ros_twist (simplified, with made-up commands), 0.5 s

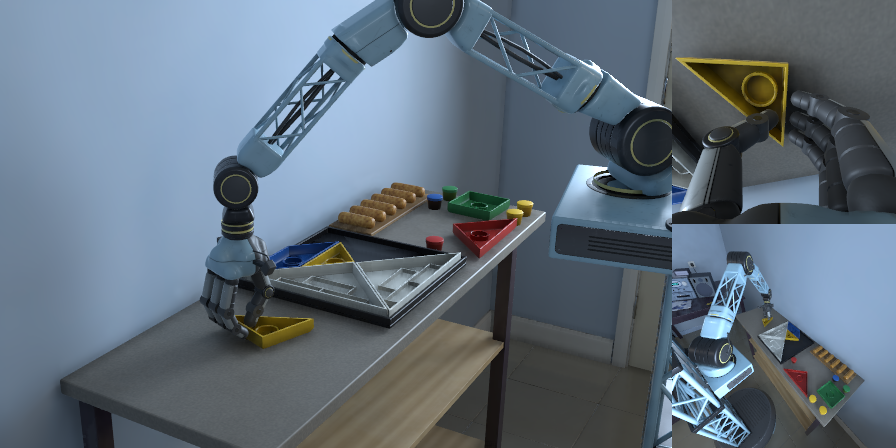R 718 387 37, 0 0 -100, 48 87 0, 15, tips 0 -20 176, 30 18 178, 0 18 178, -30 18 178. Camera -6 1749 805, 34 -87 -35, -93 -36 0

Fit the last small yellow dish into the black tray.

twist: {linear: {x: 0.000, y: 0.000, z: -0.008}, angular: {x: 0.00, y: 0.00, z: 0.00}}
gripper: {position: 0.006}
thumb: {thumb_x: 0.000, thumb_y: 0.010, thumb_z: 0.000}
index: {index_x: 0.000, index_y: -0.007, index_z: 0.000}
middle: {middle_x: 0.000, middle_y: -0.010, middle_z: 0.001}
ring: {ring_x: 0.000, ring_y: -0.008, ring_z: 0.000}
